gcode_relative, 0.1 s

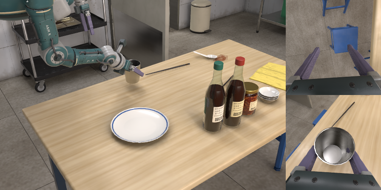R 410 -72 73, 69 29 -66, 38 -93 0, 66. L 385 308 162, 9 -10 -99, -6 -99 10, 80. Camera -250 -1137 729, 47 71 -53, 82 -57 -3

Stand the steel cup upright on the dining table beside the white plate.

T1 G91 G1 X-7.0 Y-23.0 Z4.9 A0.0 B0.2 C-3.0 S55.6
